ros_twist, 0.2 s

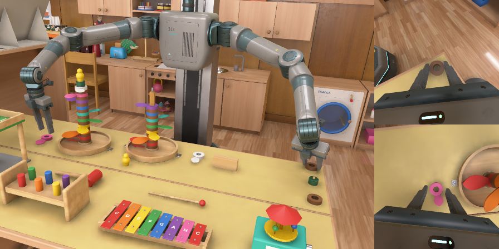R 719 -394 51, -14 2 -99, 14 99 0, 59. L 418 749 22, -60 15 -79, 25 97 0, 48. Base. Camera 1710 724 639, -86 -36 -37, -40 91 4

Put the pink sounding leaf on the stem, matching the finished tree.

right_twist: {linear: {x: 0.000, y: 0.000, z: 0.000}, angular: {x: 0.00, y: 0.00, z: 0.00}}
right_gripper: {position: 0.059}
left_twist: {linear: {x: 0.002, y: -0.054, z: 0.092}, angular: {x: 0.00, y: 0.00, z: 0.11}}
left_gripper: {position: 0.038}
cmd_vel: {linear: {x: 0.000, y: 0.000}, angular: {z: 0.00}}
